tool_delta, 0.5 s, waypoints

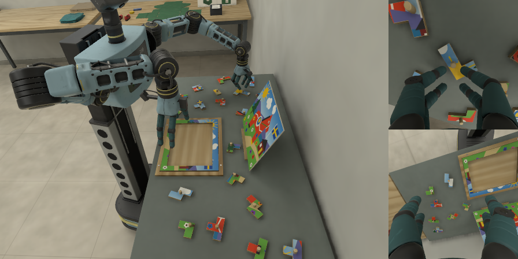R -105 529 601, 0 100 0, 32 0 95, 112, tips 19 -66 131, 19 66 131, -19 66 131, -19 -66 131. L 208 811 1265, 0 100 0, -92 0 -39, 24, tips 19 20 131, 19 -20 131, -19 -20 131, -19 20 131. Base. Camera 855, -5 67 74, 100 8 0

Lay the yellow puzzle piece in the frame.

R500500500500500500500 L502500518500500501501t500500500i500500500m500500500r500500500
